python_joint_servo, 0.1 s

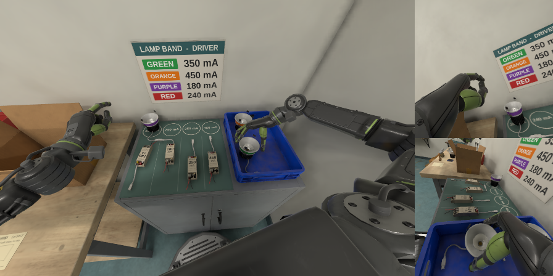R joints 54 82 -65 100 124 -60 -33, 388 -322 984, -29 30 -91, 71 70 0, 96, tips 15 -9 124, 21 100 126, 4 103 126, -13 104 122, -27 101 104. L joints 59 63 -67 129 -3 -48 95, 538 165 1126, 67 -35 -65, -70 -3 -71, 0, tips 33 -78 95, 29 -109 121, 5 -40 64, -10 -38 59, -22 -37 54. Torso joints 477. Base. Head -20 48. Camera 97 -27 1444, 63 -22 -75, -34 -94 0
right.servo_j([0.947, 1.427, -1.129, 1.745, 2.170, -1.049, -0.573])
right.gripper.move(0.096)
right.move_thumb(0.015, -0.009, 0.124)
right.move_index(0.021, 0.100, 0.126)
right.move_middle(0.004, 0.103, 0.126)
right.move_ring(-0.013, 0.104, 0.122)
right.move_little(-0.027, 0.101, 0.104)
left.servo_j([1.031, 1.102, -1.177, 2.243, -0.053, -0.835, 1.655])
left.gripper.move(0.000)
left.move_thumb(0.033, -0.078, 0.095)
left.move_index(0.029, -0.109, 0.121)
left.move_middle(0.005, -0.040, 0.064)
left.move_ring(-0.010, -0.038, 0.059)
left.move_little(-0.022, -0.037, 0.054)
torso.move(0.477)
base.move(0.000, 0.000, 0.000)
head.move(-0.342, 0.841)

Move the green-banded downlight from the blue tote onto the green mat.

right.servo_j([0.947, 1.427, -1.129, 1.745, 2.169, -1.048, -0.573])
right.gripper.move(0.094)
right.move_thumb(0.015, -0.005, 0.124)
right.move_index(0.021, 0.101, 0.125)
right.move_middle(0.004, 0.101, 0.126)
right.move_ring(-0.013, 0.101, 0.122)
right.move_little(-0.028, 0.100, 0.105)
left.move_index(0.029, -0.110, 0.121)
